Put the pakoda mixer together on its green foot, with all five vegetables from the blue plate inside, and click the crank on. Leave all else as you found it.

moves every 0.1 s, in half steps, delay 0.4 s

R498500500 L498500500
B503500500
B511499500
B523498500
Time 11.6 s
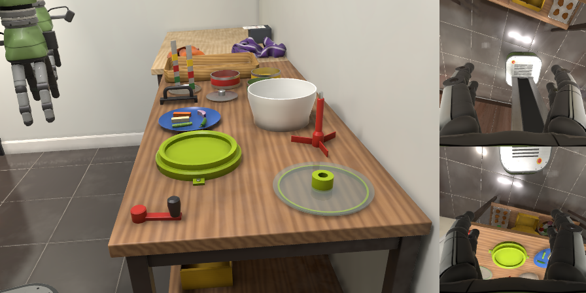C527 R409562426500600500470500595126t518426647i518574647m482574647r482426647e349525386 L388559487500600500531500405126t518574647i518426647m482426647r482574647e316523479

B534498500
B544497500
B552497500
B557496500
B559496499
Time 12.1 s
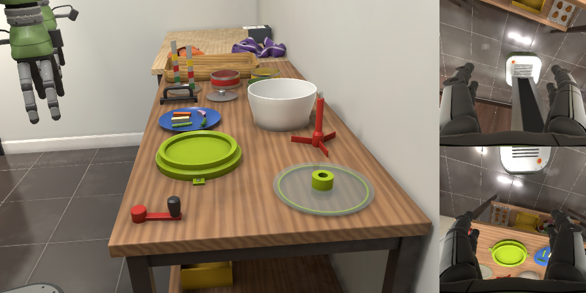C527 R412561426501600500470500595126t518426647i518574647m482574647r482426647e353525387 L390559487501600500531500405126t518574647i518426647m482426647r482574647e320523480

B558496499
B556496500
B551497500
B544497500
B534498500
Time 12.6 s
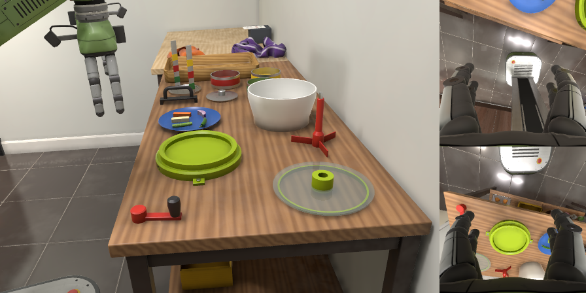C527 R443562434500600500470500595126t518426647i518574647m482574647r482426647e379525394 L421560495500600500530500405126t518574647i518426647m482426647r482574647e346523486

B525498500
B513499500
hold
hold
hold
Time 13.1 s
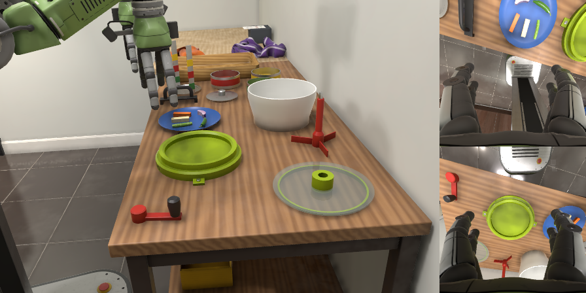C527 R464562439500600500470500595126t518426647i518574647m482574647r482426647e403525399 L443560500500600500530500405126t518574647i518426647m482426647r482574647e370523492

hold
hold
hold
hold
hold
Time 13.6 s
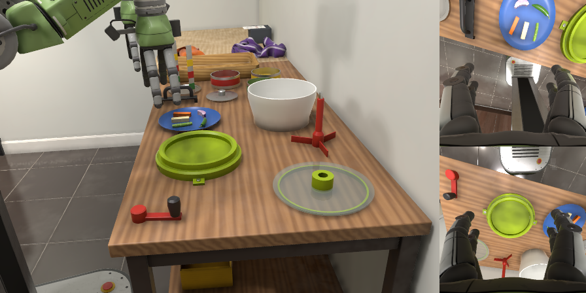C527 R466561440500600500470500595126t518426647i518574647m482574647r482426647e406525400 L444559501500600500530500405126t518574647i518426647m482426647r482574647e373523493

hold
R526494504501500496500t500503500i500497500m500497500r500503500 L528496494499480494500t500497500i500504500m500504500r500496500
R563490510502500492500t500509500i500491500m500491500r500509500 L566496488499458487500t500491500i500509500m500509500r500491500
R601486516504500491500t500512500i500488500m500488500r500512500 L604498482498438481500t500488500i500512500m500512500r500488500
R623484519505500487500t500510500i500489500m500489500r500511500e546500524 L628500479495426478500t500490500i500511500m500511500r500489500e590536501
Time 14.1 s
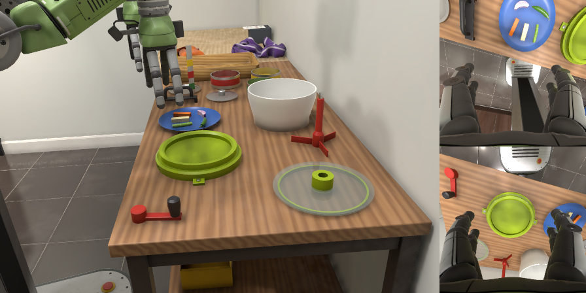C527 R467562440500600500470500595126t518426647i518574647m482574647r482426647e406525400 L445559501500600500530500405126t518574647i518426647m482426647r482574647e373523493

R633484519505500485500t500507500i500489500m500489500r500511500 L638500477491418476500t500493500i500511500m500511500r500489500
R633482521505500485500t500505500i500489500m500489500r500511500e553490522 L637502475488418473500t500494500i500511500m500511500r500489500e593528496
R631480521505498485500t500505500i500489500m500489500r500511500 L632504476486420472500t500495500i500511500m500511500r500489500
R629482520506498483500t500506500i500489500m500489500r500511500 L630510475482422471500t500494500i500511500m500511500r500489500
R633484519506500483500t500507500i500489500m500489500r500511500 L626520478479428473500t500493500i500511500m500511500r500489500
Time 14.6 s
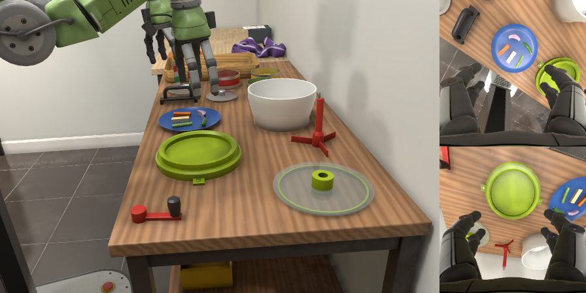C527 R489559443508600503470500595105t518439647i518560647m482560647r482440647e418524407 L468559497513599501570492429105t518561647i518440647m482440647r482560647e388530494

R631490521506500483500t500508500i500489500m500489500r500511500 L613532482480438477500t500492500i500511500m500511500r500489500
R633492521506500483500t500509500i500489500m500489500r500511500 L576540488485460484500t500491500i500512500m500512500r500488500
R629498520506500481500t500509500i500488500m500488500r500512500 L538542494492482490500t500491500i500512500m500512500r500488500
R617506517506500483500t500509500i500488500m500488500r500512500 L510528500t500491500i500512500m500512500r500488500
R597516517503500484500t500509500i500488500m500488500r500512500 L498510500t500491500i500511500m500511500r500489500
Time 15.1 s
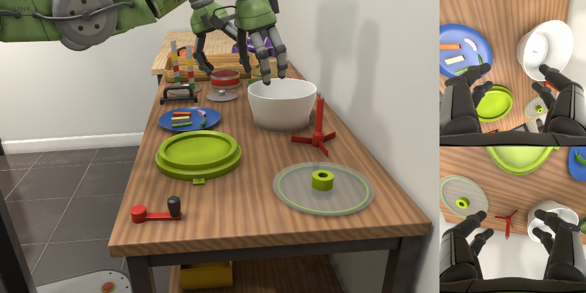C527 R524555449519598507469500595079t518449647i518544647m482544647r482456647e442519415 L503563491532595502594468491079t518551647i518456647m482456647r482544647e411536492

R559528511503500488500t500512499i500494499m500494499r500506499 Lt500488500i500506500m500506500r500494500
R525538506t500512499i500496499m500496499r500504499 Lt500488500i500504500m500504500r500496500
R506528501t500506499i500498499m500498499r500502499 Lt500498499i500503499m500503499r500497499
Rt500508498i500483495m500483495r500517495 Lt500490497i500517495m500517495r500483495
Rt500501500i500499500m500499500r500501500 Lt500497500i500501500m500501500r500499500
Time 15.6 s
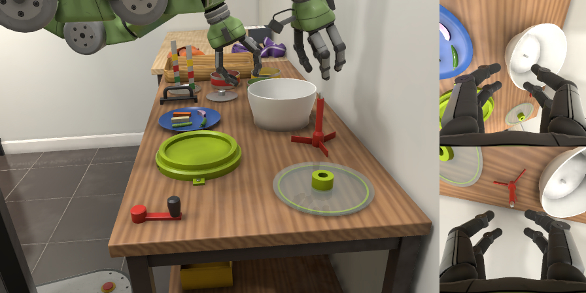C527 R554557453530595510468500595048t518463647i518527647m482527647r482473647e462513421 L511570490537593502593463505048t518537647i518473647m482473647r482527647e416539491

Rt500503501 Lt500492499i500508498m500508498r500492498
Rt500506499i500495499m500495499r500505499 Lt500500501i500492502m500492502r500508502
Rt500519493i500474489m500474489r500526489
R496498499t500501500i500500501m500500501r500500501 L498498502
Rt500494503i500512504m500512504r500488504 L498496502
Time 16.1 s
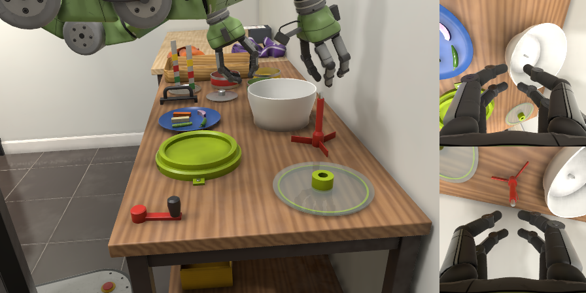C527 R556562454532594510469500595026t518475645i518516644m482516644r482484644e464514421 L511570490537593502593463505025t518525645i518484644m482484644r482516644e415539491

hold
hold
Rt500499500
hold
L502512500
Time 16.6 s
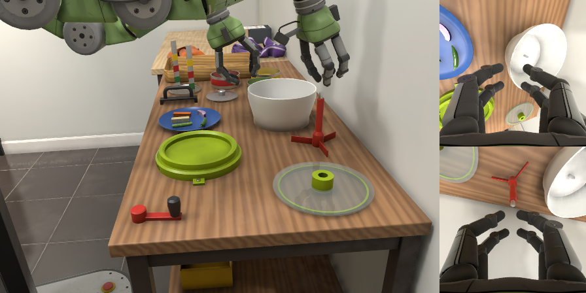C527 R556562454532594510468500595024t518478646i518518646m482518646r482482646e464515421 L511570490537593502593463505032t518524646i518476646m482476646r482524646e415539491

L507536504
L511554505500498498500
L512558503
L510552500
L510546500
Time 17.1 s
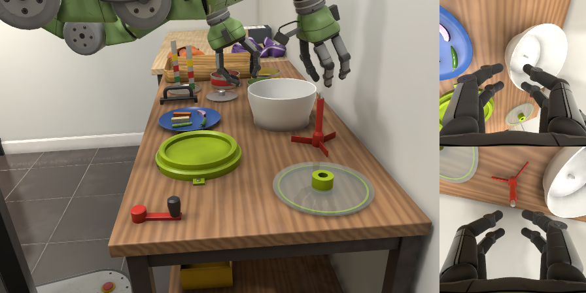C527 R556562454532594510469500595031t518476646i518523647m482523647r482477647e464515421 L512571490537593502593463505032t518525646i518476646m482476646r482524646e415539491

L506532501
L500516500
hold
hold
hold
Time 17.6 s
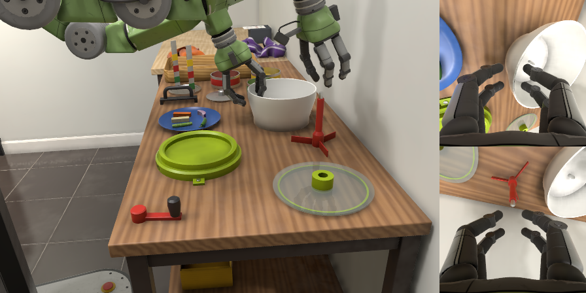C527 R556562454532594510469500595031t518476646i518523647m482523647r482477647e464515421 L515584491538593503592462506032t518525646i518476646m482476646r482524646e416541492

R498482502 Lt500496500i500505500m500505500r500495500
R498472502502500498500
R498488502 Lt500496500
R498514500500500500500 Lt500496500i500505500m500505500r500495500
R498516500 Lt500496500i500505500m500505500r500495500
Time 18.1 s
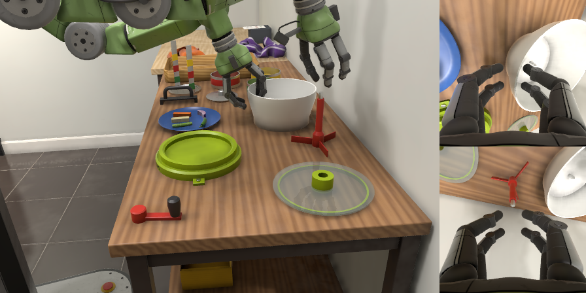C527 R556562454532594510469500595031t518476646i518523647m482523647r482477647e464515421 L515587491538593503592462506032t518525646i518476646m482476646r482524646e415542492

Lt500496500
Lt500496500i500505500m500505500r500495500
Lt500496500i500505500m500505500r500495500
Lt500496500i500505500m500505500r500495500
Lt500496500i500505500m500505500r500495500
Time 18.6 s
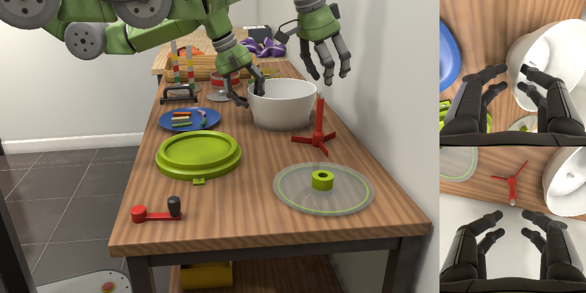C527 R556561454533594511469500595031t518476646i518523647m482523647r482477647e464514421 L515587491538593503592462506018t518517646i518484646m482484646r482516646e415542492

R498500500 Lt500496500i500505500m500505500r500495500
Lt500496500i500505500m500505500r500495500
Lt500496501i500501500m500503500r500495500
Lt500496500m500500499r500500499
Lt500487493i500522488m500522488r500479488
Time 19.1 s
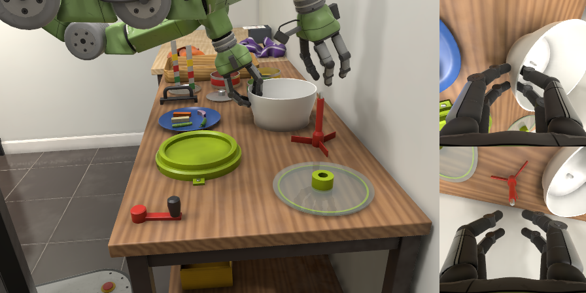C527 R556561454533594511468500595031t518476646i518523647m482523647r482477647e464515421 L515587491538593503592462506006t518511646i518490647m482490647r482510647e415542492

Lt500474482i500541471m500540471r500461471
Lt500466473i500550454m500550455r500452456
L498494500i500548457m500548457
L498476500r500453457
L498454502m500547458
L497432505
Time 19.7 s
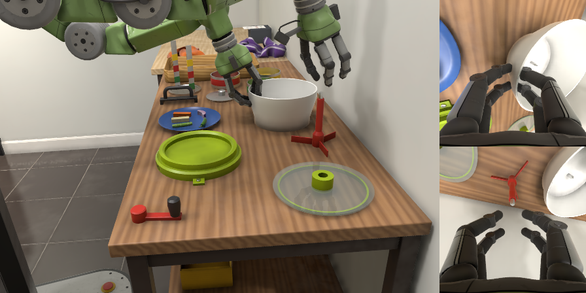C527 R556562454533594511469500595031t518476646i518523647m482523647r482477647e464515421 L515587491538593503592462506000t518507646i518493646m482493646r482507646e415542492

L495418515500498500500
L488412538500492500500
L480418563500486500500
L474440582500482498500
L473464584500482498500
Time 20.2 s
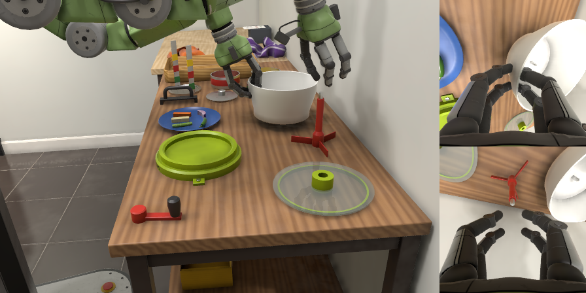C527 R556562454533594511469500595031t518476646i518523647m482523647r482477647e464515421 L515579491537593502593463506000t518506645i518494646m482494646r482506646e417540492

L476484571500486500500
L483492550502490500500
L491496525502494498500
hold
L498498500
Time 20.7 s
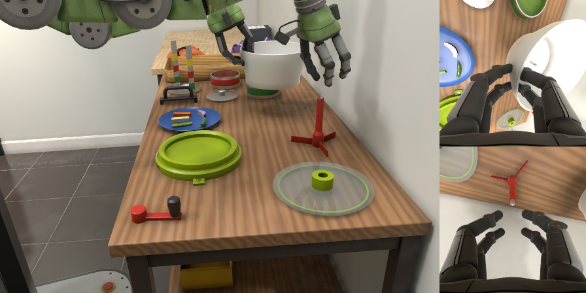C527 R556562454533594511468500595031t518476646i518523647m482523647r482477647e464515421 L511563507537593506591463516000t518506645i518494646m482494646r482506646e417536497

hold
R496500499
R496518499
R497540497
R497550497
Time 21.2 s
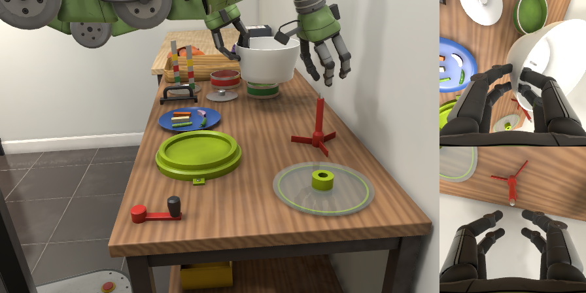C527 R556562454533594511469500595031t518476646i518523647m482523647r482477647e464515421 L509562514536593509590463521000t518506645i518494646m482494646r482506646e416536499

R498546500
R498540500
R496534499
R496518499
R496506499
